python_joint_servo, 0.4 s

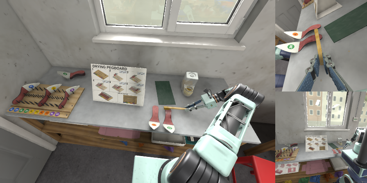R joints 41 83 4 50 29 91 47, 495 -183 38, -12 79 -60, 98 -1 -21, 13. Torso joints 408. Base. Head 6 49. Camera -3 143 762, 66 7 -75, 10 -99 0
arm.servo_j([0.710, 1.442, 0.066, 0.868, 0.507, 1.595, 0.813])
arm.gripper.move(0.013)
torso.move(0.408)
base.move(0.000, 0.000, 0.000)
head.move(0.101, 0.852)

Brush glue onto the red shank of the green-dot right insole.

arm.servo_j([0.713, 1.465, 0.060, 0.816, 0.498, 1.621, 0.816])
arm.gripper.move(0.009)
head.move(0.098, 0.850)
